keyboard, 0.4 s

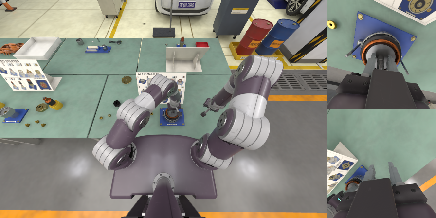R 327 698 388, 15 92 37, 81 10 -58, 41. L 77 819 410, 0 100 1, 99 0 17, 34. Base. Head 0 62. Camera 918, 0 88 47, 100 0 0

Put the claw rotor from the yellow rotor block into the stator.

L> d1 r13 w1
